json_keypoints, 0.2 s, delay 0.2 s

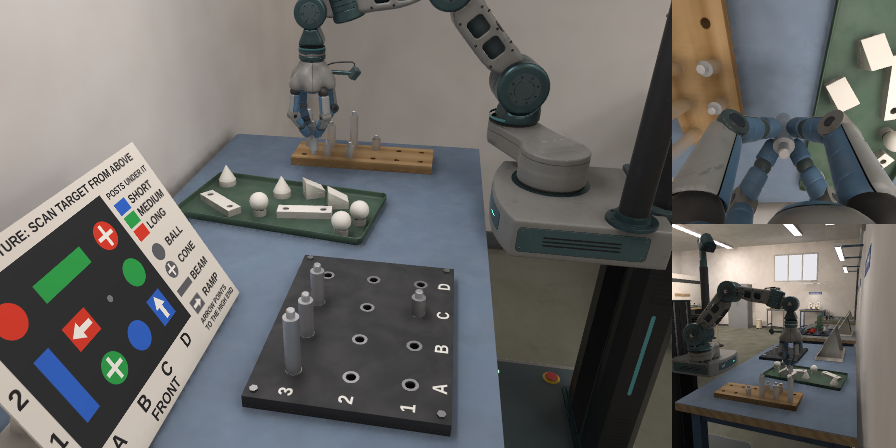R 588 -90 131, 0 0 -100, 73 69 0, 16, tips 0 -17 157, 17 0 157, 0 18 158, -18 0 157. Base. Camera 296 1174 571, 16 -87 -47, -98 -18 0
{"arm": {"points": [587.6, -89.2, 250.6, 575.2, -102.0, 130.6, 601.3, -77.3, 130.6], "thumb": [0.0, -17.4, 156.6], "index": [17.0, 0.0, 157.4], "middle": [0.0, 17.6, 157.6], "ring": [-17.9, 0.0, 157.4]}, "base": [0.0, 0.0, 0.000]}

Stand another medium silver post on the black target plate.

{"arm": {"points": [538.1, 16.7, 254.2, 531.9, 7.6, 134.2, 543.9, 25.4, 134.2], "thumb": [0.0, -6.2, 151.6], "index": [-1.1, 0.0, 147.2], "middle": [0.0, -0.2, 148.2], "ring": [0.3, 0.0, 147.1]}, "base": [0.1, 0.0, 0.000]}
